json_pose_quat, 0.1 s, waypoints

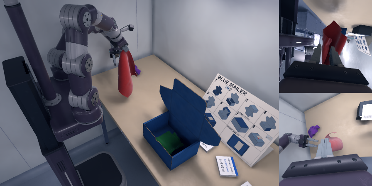R 412 71 378, 49 24 -84, 0 -96 -27, 2. L 417 217 202, -36 -88 -30, 93 -38 0, 30. Base. Camera -64 -870 951, 38 65 -66, 85 -53 -3
{"right": {"position": [0.412, 0.071, 0.378], "rotation": [0.133, -0.958, 0.037, -0.253], "gripper": 0.002}, "left": {"position": [0.417, 0.217, 0.202], "rotation": [0.329, 0.668, 0.451, -0.492], "gripper": 0.030}, "base": [0.000, 0.000, 0.000]}

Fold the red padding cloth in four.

{"right": {"rotation": [0.103, -0.942, -0.032, -0.316], "gripper": 0.000}, "left": {"position": [0.416, 0.217, 0.202], "rotation": [0.331, 0.666, 0.454, -0.491]}, "base": [0.000, 0.001, 0.000]}
